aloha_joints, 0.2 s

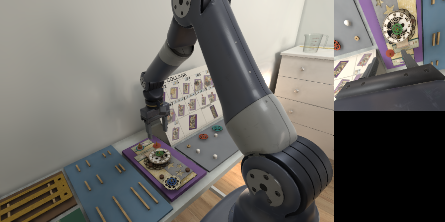R joints 6 43 84 0 53 -7, 534 -50 105, 0 0 -100, -1 100 0, 66. Torso joints 513. Base. Camera -15 310 537, 71 -54 -46, -63 -77 -7
[0.106, 0.748, 1.470, 0.001, 0.924, -0.116, 0.60, 0.513, 0.000, 0.000, 0.000]

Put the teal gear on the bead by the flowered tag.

[0.200, 0.687, 1.584, -0.003, 0.874, -0.207, 0.60, 0.513, 0.000, 0.000, 0.000]
